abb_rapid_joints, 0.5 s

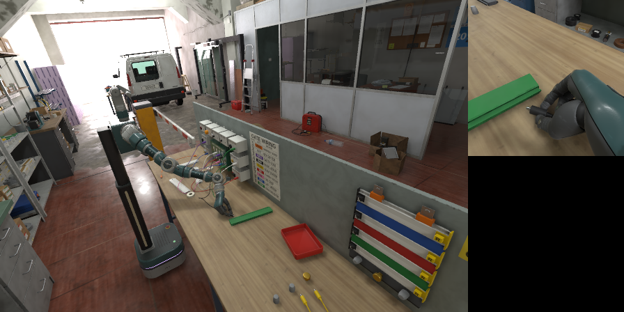R joints 34 47 -1 28 -11 -67 140, 408 -787 874, 31 -50 -81, -87 -49 -3, 1, tips 15 35 124, 16 60 125, 7 43 70, -10 40 62, -21 39 56. Torso joints 801. Base. Camera -18 -1767 1763, 41 80 -44, 86 -50 -11
MoveAbsJ [34.2,46.9,-1.4,28.3,-11.0,-66.6,139.9], vmax, fine, tool0;
g_MoveTo 1.4;
Set_thumb [15.2,35.2,124.2];
Set_index [15.9,59.8,125.3];
Set_middle [6.6,43.5,70.5];
Set_ring [-9.7,40.4,61.8];
Set_little [-20.7,39.4,56.0];
Set_torso [801.4];
Set_base [0.0,0.0,0.0];

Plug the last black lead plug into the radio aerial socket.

MoveAbsJ [34.2,46.9,-2.1,28.0,-10.4,-66.3,140.3], vmax, fine, tool0;
g_MoveTo 0.0;
Set_thumb [15.9,44.2,121.2];
Set_index [16.9,50.8,122.3];
Set_middle [6.7,43.6,63.7];
Set_ring [-9.6,41.3,57.3];
Set_little [-21.3,40.9,51.2];
Set_torso [826.3];
Set_base [0.1,0.1,0.0];
